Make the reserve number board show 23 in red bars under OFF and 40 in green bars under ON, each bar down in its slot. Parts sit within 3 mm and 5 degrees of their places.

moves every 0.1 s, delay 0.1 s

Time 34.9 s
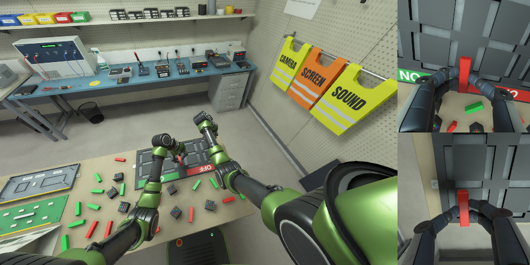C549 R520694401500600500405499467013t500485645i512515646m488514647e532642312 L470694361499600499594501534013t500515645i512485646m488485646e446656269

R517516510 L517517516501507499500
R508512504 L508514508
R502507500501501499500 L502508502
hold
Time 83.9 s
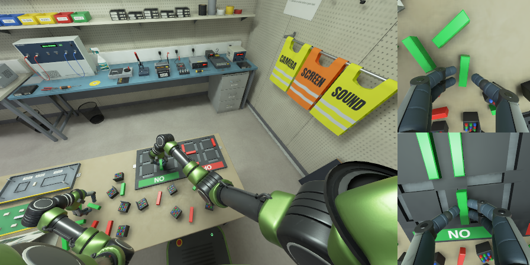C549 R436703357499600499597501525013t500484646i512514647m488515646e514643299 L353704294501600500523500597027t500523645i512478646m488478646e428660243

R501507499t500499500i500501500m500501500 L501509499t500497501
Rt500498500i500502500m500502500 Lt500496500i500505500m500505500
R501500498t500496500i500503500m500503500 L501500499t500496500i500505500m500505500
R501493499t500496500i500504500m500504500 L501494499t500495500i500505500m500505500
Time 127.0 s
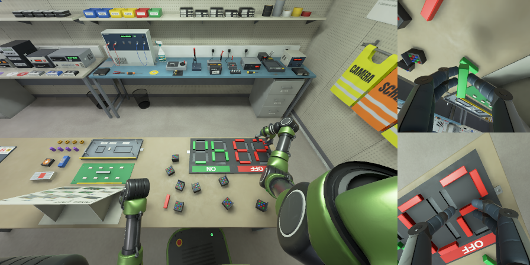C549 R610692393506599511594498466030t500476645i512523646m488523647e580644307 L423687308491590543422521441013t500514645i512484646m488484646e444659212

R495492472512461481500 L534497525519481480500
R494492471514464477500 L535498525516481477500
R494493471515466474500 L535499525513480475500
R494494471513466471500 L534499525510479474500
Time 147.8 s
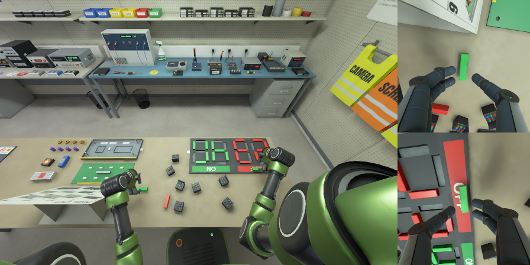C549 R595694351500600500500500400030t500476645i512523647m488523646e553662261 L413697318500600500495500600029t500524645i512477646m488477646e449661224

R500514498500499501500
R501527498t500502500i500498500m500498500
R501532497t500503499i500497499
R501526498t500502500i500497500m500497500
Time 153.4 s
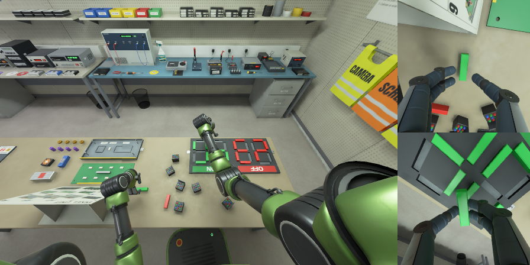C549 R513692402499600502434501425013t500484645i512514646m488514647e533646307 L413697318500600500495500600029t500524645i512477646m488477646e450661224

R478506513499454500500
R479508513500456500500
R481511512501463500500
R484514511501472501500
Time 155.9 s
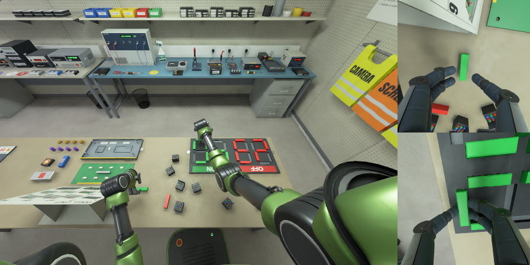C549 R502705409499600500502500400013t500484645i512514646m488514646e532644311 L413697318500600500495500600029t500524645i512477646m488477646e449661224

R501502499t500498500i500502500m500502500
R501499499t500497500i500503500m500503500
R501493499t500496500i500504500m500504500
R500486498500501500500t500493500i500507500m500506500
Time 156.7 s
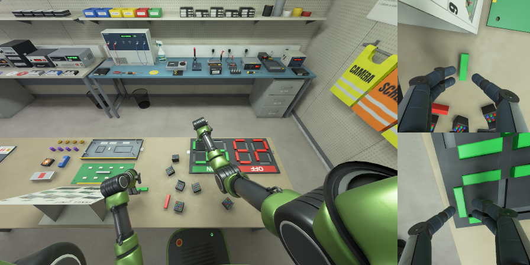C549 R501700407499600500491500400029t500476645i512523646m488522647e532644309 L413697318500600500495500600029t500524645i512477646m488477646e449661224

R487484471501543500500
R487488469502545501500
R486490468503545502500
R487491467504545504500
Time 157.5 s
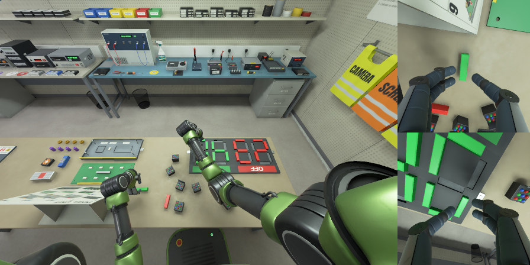C549 R492692387493599511411498455030t500476645i512523646m488523647e526648301 L413697318500600500495500600029t500524645i512477646m488477646e450661224

R487493466510540519500
R487494465511537523500
R488494465511534527500
R488494465510532530500
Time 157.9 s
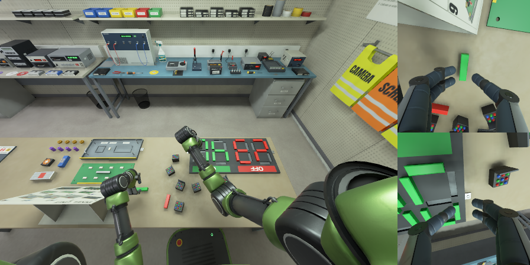C549 R487690376479593529402479499030t500476645i512523646m488523647e529653292 L413697318500600500495500600029t500524645i512477646m488477646e450661224

R488495466507532531500
R488495466503532531500
R488496467498533530500
R487497467494534530500
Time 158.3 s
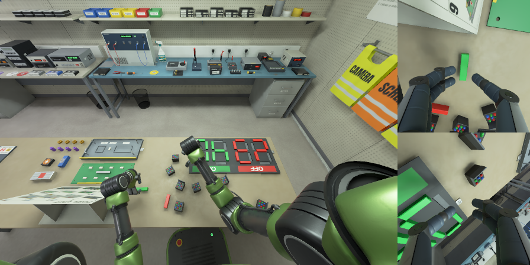C549 R482688365462580547422445530030t500476645i512523646m488523647e537659279 L413697318500600500495500600029t500524645i512477646m488477646e449661224

R487498467489534528500
R486499467485534526500
R486499468481534523500
R486501468477534521500
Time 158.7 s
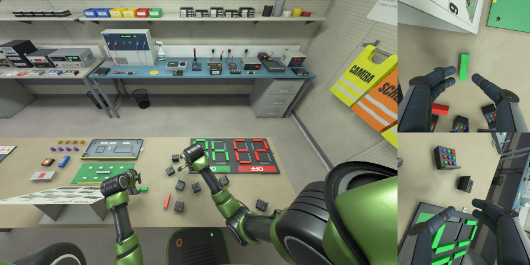C549 R478687355458573554456432559030t500476645i512523646m488523647e543661270 L413697318500600500495500600029t500524645i512477646m488477646e449661224

R486501468474534517500
R486502468471533514500
R486502468469532509500
R486503469468531505500
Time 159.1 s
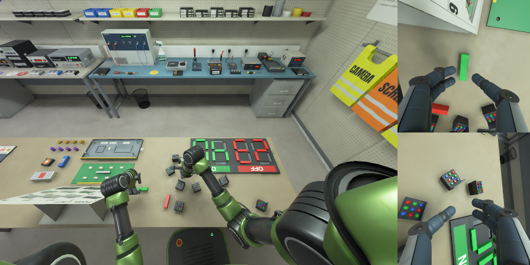C549 R472688343464581546504452588030t500476645i512523646m488523647e544661268 L413697318500600500495500600029t500524645i512477646m488477646e449661224

R485504469468532500500
R485505469469533498500
R485505469472535496500
R485505468475537496500
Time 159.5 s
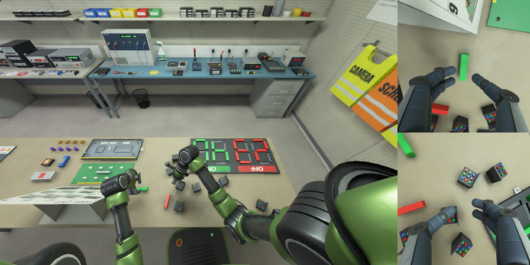C549 R468690332477594524540486591030t500476645i512523646m488523647e541661271 L413697318500600500495500600029t500524645i512477646m488477646e449661224

R485505468479540495500
R486506468482541495500
R486505468486543494500
R486505468489543494500
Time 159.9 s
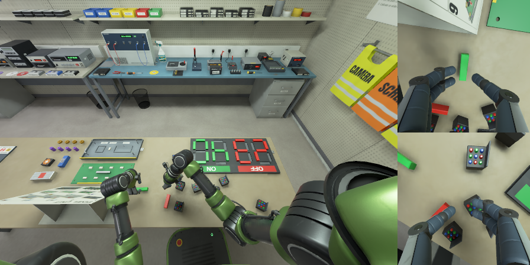C549 R463692321491599508577502564030t500476645i512523646m488523647e540661270 L413697318500600500495500600029t500524645i512477646m488477646e449661224

R485505467492544495500
R486505467495544497500
R486505468497542499500
R488507470499537500500
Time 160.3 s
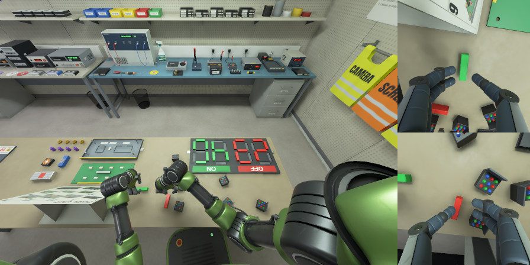C549 R458694310500600501598500518030t500476645i512523646m488523647e543662265 L413697318500600500495500600029t500524645i512477646m488477646e449661224

R491509477499525501500
R494509485500514500500
R498507493
R500504497500502500500
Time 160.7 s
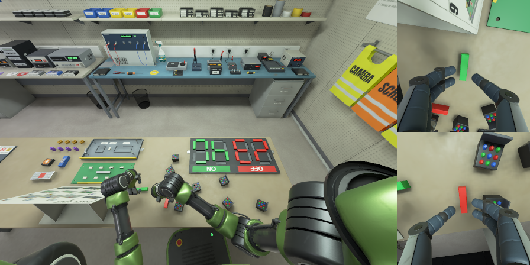C549 R455697303500600500599500489030t500476645i512523646m488523647e546662262 L413697318500600500495500600029t500524645i512477646m488477646e449661225

R501501499
hold
hold
R501513498t500501500i500499500m500499500 L501513500
R500526498500501500500t500505499i500496499m500496499 L502526500500501501500
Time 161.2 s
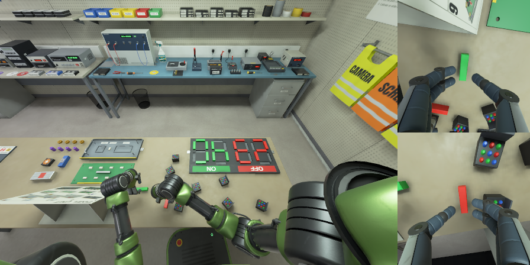C549 R455697302500600500599500488030t500476645i512523646m488523647e547662261 L413697318500600500495500600029t500524645i512477646m488477646e449661224

R501531498t500501500i500499500m500499500 L502531500t500497499i500502499m500503499
R501525499t500505499i500496499m500496499 L501526499t500498500i500503500m500503500
R501516499t500503501i500496501m500496501 L501517499t500496500i500504500m500504500
R500510499 L501509499t500497501m500504501
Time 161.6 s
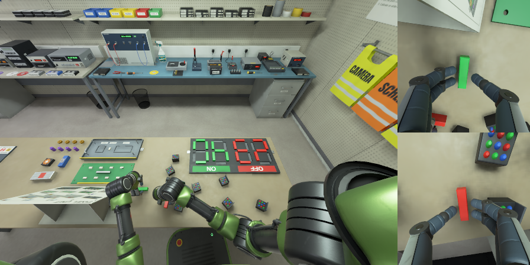C549 R455706302500600500599500487025t500479645i512521646m488521646e548662261 L413706319499600500495500600026t500522645i512478646m488479646e450661223

Rt500503501i500496501m500496501 L501504499t500496500i500504500m500504500
R501500499t500505500i500495500m500494500 L500500499t500496500i500504500m500505500
R501494500t500505500i500494500m500494500 L500494499t500495500i500504500m500505500
R501486500t500501500i500497500m500498500 L501486499i500504500m500505500
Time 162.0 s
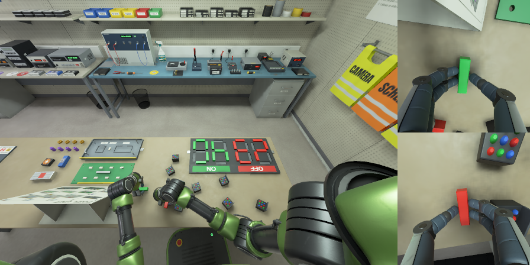C549 R454709302500600500599500487016t500483646i512516647m488516647e548662260 L413709319499600500495500600018t500518645i512483646m488483647e450661223

R502472500t500505498i500496498m500496498 L502473500500502500500t500501500i500501500m500500499
R506460501500501500500t500510496i500493497m500492497 L504463502500506500500t500496498i500503499m500504498
R522457507500505500500t500513494i500491496m500490496 L511460507500512500500t500491496i500506498m500507497
R541462515500509500500m500490496 L520463512500517500500t500487495i500508497m500509497
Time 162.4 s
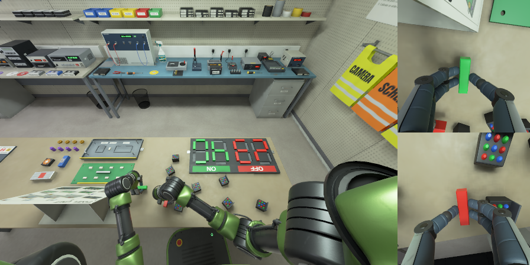C549 R455701302500600500599500487014t500484646i512515647m488515647e548662261 L414702319499600500498500600016t500517646i512484647m488485646e450661224

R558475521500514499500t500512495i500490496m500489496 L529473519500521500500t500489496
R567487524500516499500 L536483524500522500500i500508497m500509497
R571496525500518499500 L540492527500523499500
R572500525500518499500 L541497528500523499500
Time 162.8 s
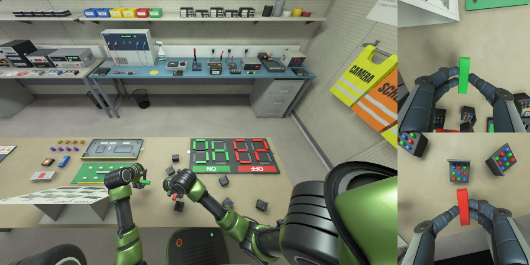C549 R471691309499600500596500474013t500485645i512515647m488515647e555662256 L422692325499600500520500598013t500515645i512484646m488485646e446662230

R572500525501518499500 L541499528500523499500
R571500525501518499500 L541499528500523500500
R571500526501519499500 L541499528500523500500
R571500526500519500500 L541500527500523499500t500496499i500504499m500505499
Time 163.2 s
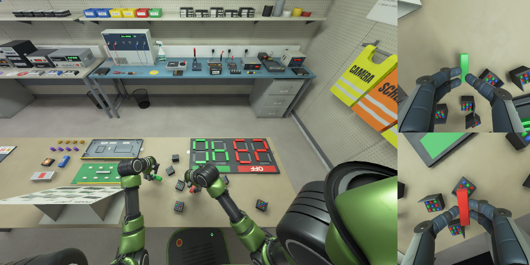C549 R495691318500600500589500454013t500485645i512515647m488515647e562661245 L435691335499600500546500589001t500508642i512490644m488491644e443662239

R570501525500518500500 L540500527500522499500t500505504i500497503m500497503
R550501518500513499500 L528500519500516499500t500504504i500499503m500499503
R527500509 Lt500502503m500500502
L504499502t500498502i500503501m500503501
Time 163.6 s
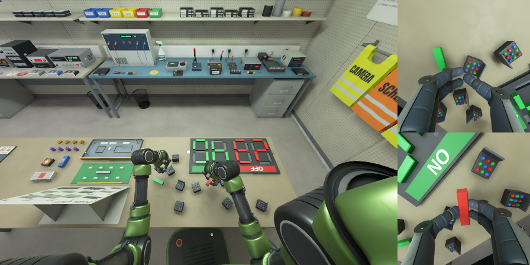C549 R518691327499600500577501437013t500485645i512515647m488515647e559660237 L448691344499600500567501575001t500509644i512490646m488492646e443661249

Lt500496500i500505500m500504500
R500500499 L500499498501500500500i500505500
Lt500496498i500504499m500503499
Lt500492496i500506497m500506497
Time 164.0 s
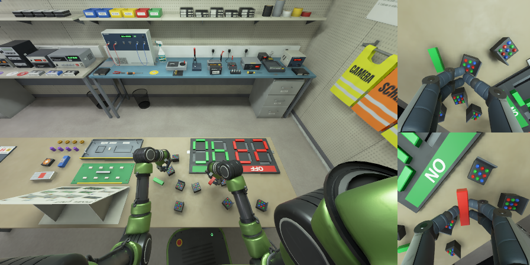C549 R520691327500600500576500435013t500485645i512515647m488515647e559660237 L450691345500600500568500573000t500506645i512494647m488495647e443661250

Lt500489495i500508496m500509496
R504499500500502500500 L499500498500506500500t500498498i500500499m500501499
R510499502500505500500 L498500497500514500500t500522503i500479503m500479503
R522499507500509500500 L496499495501525500500t500539503i500463502m500463502
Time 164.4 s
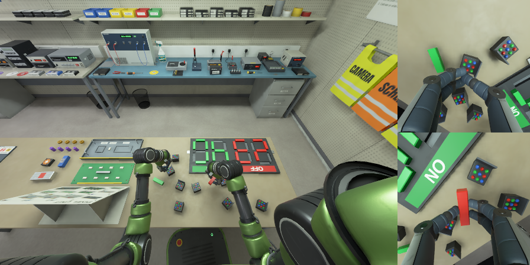C549 R520691328500600500575500434013t500485645i512515647m488515647e558660237 L449691344500600500571500571000t500504644i512495646m488496646e443661249

R534500512500512500500 L495499495503535500500t500543502i500459501m500458501
R547500518500514500500 L495498494506541500500t500531499i500469499m500468499
R557500521500516500500 L495497494509543501500i500482498m500482498
R563499523501516499500 L496495493512543502500
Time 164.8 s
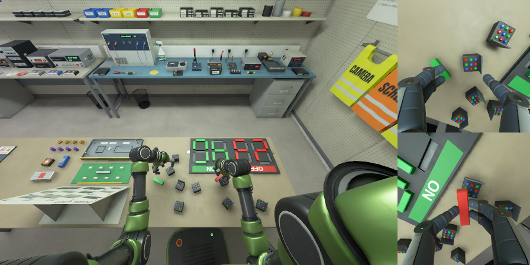C549 R532691332500600499566500424013t500485645i512515647m488515647e555660237 L448691343500600505593498537077t500548646i512454648m488454648e442661252

R565499524501516499500 L496494493515542504500
R566499524501516499500 L496494493517540506500
R566499524500516499500 L496494492520538509500
R567499524500516499500 L495494492523536512500
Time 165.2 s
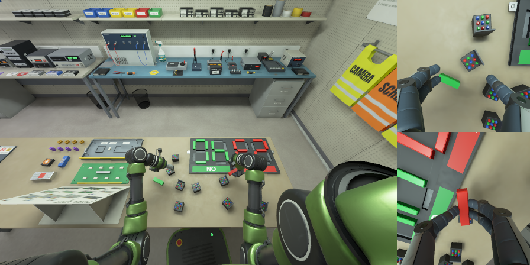C549 R554691341499600500550500413013t500485645i512515647m488515647e550661243 L446689341501597522599501489085t500552646i512449647m488449647e441661250

R566499524500516499500 L496494492525534515500
R566499524500516499500 L496494492524533518500
R566499524500516499500 L496495493523532521500
R566500524500516499500 L496496493520533524500
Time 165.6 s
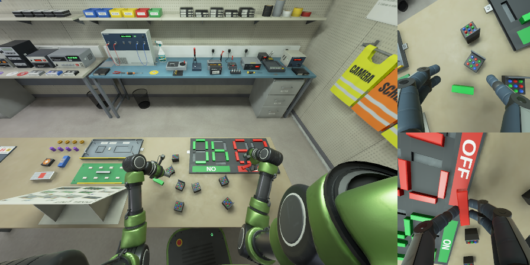C549 R577691350499600500533500405013t500485645i512515647m488515647e551662256 L445687339499587549585527454086t500552646i512449647m488449647e443662241

R565502524501516499500 L496497493517533526500
R563505524501516499500 L496498493513533528500
R561508523501516499500t500511496i500489496m500488495 L495499493510533528500
R552513519500514499500 L495499494507534529500
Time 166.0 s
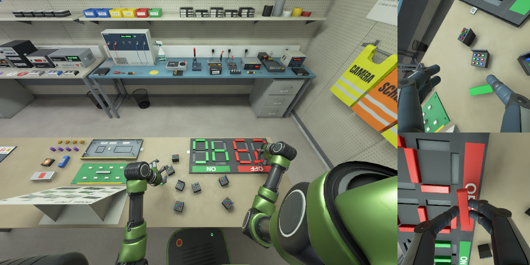C549 R599692358499600500514500401013t500485645i512515647m488515647e558661269 L443686338496575566549559436086t500552646i512449647m488449647e444662232

R541517515500511499500 L495500494504534529500
R526518509500507499500 L495500494501534530500
R514515505 L495501494499534530500
R506510501 L495501494496534530500
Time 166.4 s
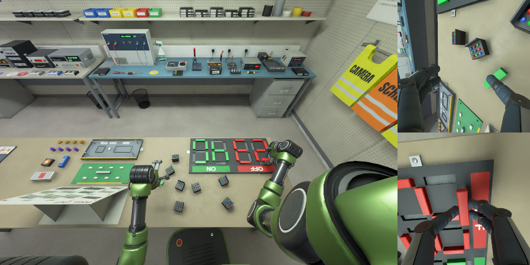C549 R612698364499600499502499400013t500485645i512515647m488514647e564660276 L441686336499571570498570429086t500552646i512449647m488449647e443662228

L494501495494534529500
L495501495491533528500
L495502496488533527500
L495503496485533526500
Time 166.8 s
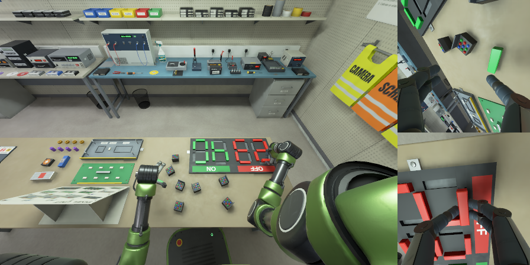C549 R613700364500600500501500400013t500485645i512515647m488514647e565659277 L440687335501575566454559434086t500552646i512449647m488449647e443662228

L495504496482533525500
R499499499 L495505496478532522500
L495506496475532520500
L495507497475533516500
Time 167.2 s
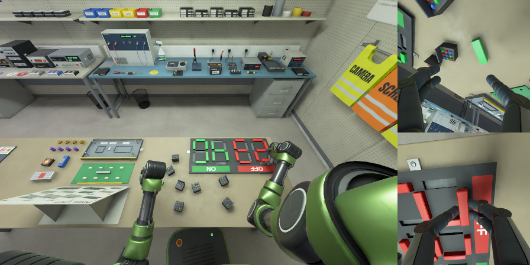C549 R613700364500600500501500400013t500485645i512515647m488514647e564659277 L438689333499589545414523454086t500552646i512449647m488449647e443662233

L495508497475535513500
L495509496477537510500
L495510496478538507500
L495510496482540505500
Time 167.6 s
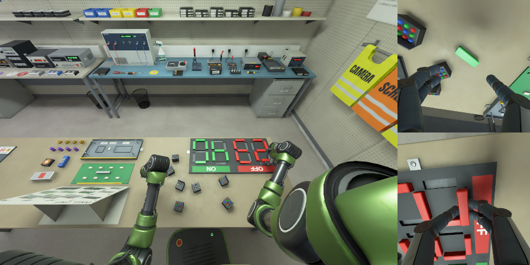C549 R613700364500600500501500400013t500485645i512515647m488514647e564659277 L437692331498598518401500490086t500552646i512449647m488449647e444662241

L495508496485541503500
L495506496490540501500
L496505496494537500500
L497505496497527500500
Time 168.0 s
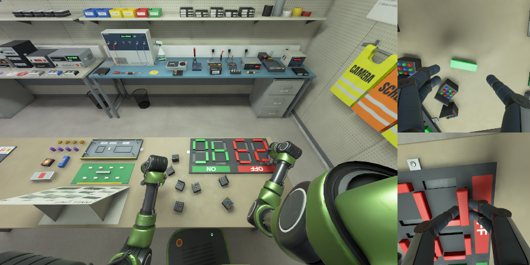C549 R613700364500600500501500400013t500485645i512515647m488514647e564660277 L435695330500600501407499537086t500552646i512449647m488449647e444662241

L498505497499516500500
L498504498
hold
hold
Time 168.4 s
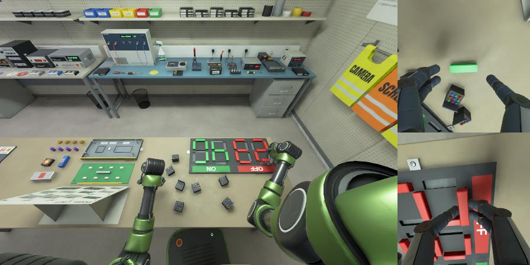C549 R613700364500600500501500400013t500485645i512515647m488514647e564659277 L435696330500600499416500554086t500552646i512449647m488449647e443662237

hold
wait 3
R498499499
hold
hold
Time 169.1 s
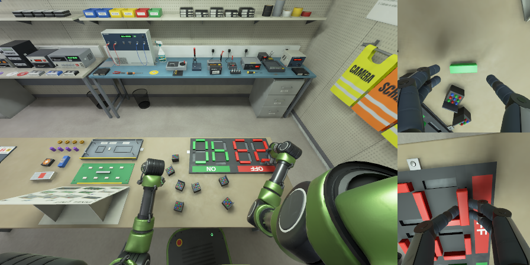C549 R613700364500600500501500400013t500485645i512515647m488514647e564660277 L435696329500600500416500554086t500552646i512449647m488449647e443662237

hold
L499517498506501497500
L498533497511501495500
L499538495510501495500
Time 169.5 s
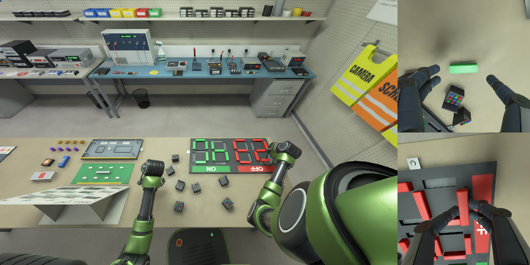C549 R613700364500600500501500400013t500485645i512515647m488514647e564660276 L435697330500600501416500554086t500552646i512449647m488449647e443662236

L499530497506500497500
R500498499 L500519498
L500511500
hold
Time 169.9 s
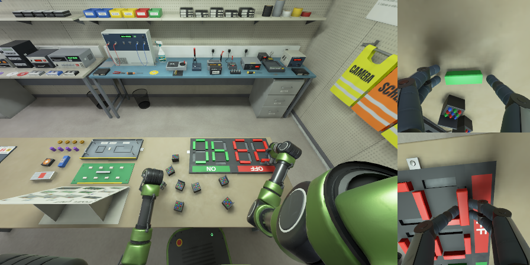C549 R613700364500600500501500400013t500485645i512515647m488514647e564660277 L435709329505599510416499554086t500552646i512449647m488449647e443662229

hold
hold
Lt500492500i500509500m500508500
Lt500499500i500502500m500501500
Lt500494500i500505500m500504500
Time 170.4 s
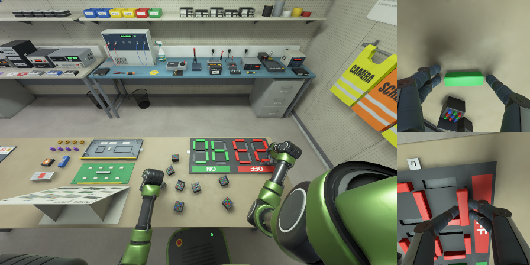C549 R613700364500600500501500400013t500485645i512515647m488514647e564660277 L435710329505599510416499554079t500548646i512452646m488452647e443662228

Lt500490499i500508500m500508500
Lt500486499i500511500m500511500
Lt500487498i500511499m500511499
Rt500510497 Lt500488498i500511499m500513498
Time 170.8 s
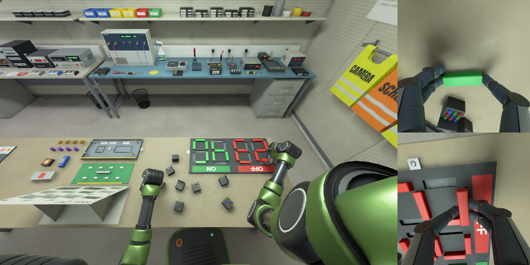C549 R613700364500600500501500400013t500485645i512515647m488514647e564660277 L435710329505599510416499554064t500540645i512460646m488457647e443662228

Lt500490499m500512499
L499494499502500500500t500494500i500503500m500511499
L499484498504500500500t500497501i500498501m500509500
L499472498507501501500t500498501i500496501m500508500
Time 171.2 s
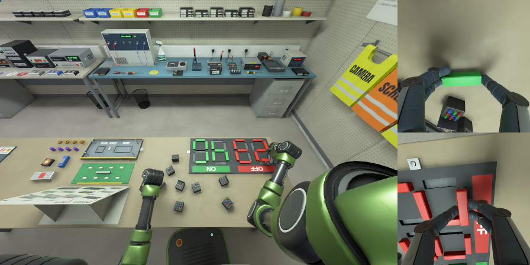C549 R613700364500600500501500400013t500484646i512514647m488514647e564659277 L435709329505599511416498554059t500538645i512468646m488457647e443662228

L499463497509502502500t500498500m500507500
L498463497507505506500t500498500i500497500m500506500
L496472495502509511500m500505500
L495484496497512516500t500498500i500498500
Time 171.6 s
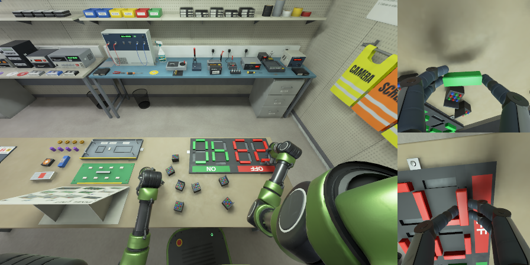C549 R613700364500600500501500400013t500484646i512514647m488514647e564660277 L434699329502598518418491556062t500540646i512464646m488458647e443661224

L495492496493513518500
L495496496492513519500t500499500
L495498495491512519500i500499500
Rt500512496m500490496 L495499495490512519500t500498500
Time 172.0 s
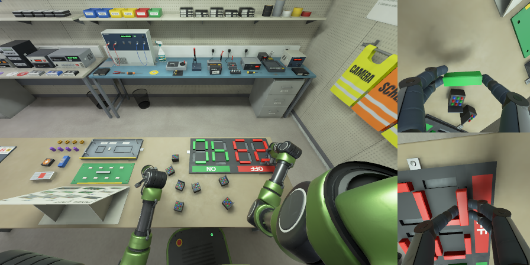C549 R613700364500600500501500400013t500484646i512514647m488514647e564660277 L432695327483598512431479570064t500541646i512463646m488458647e442661224

L495499495490512519500t500496499i500501500m500505499
L495499495489512519500t500494499i500502500m500506499
L495499495489511519500m500507499
L495500496489510519500t500496500i500501500m500506500
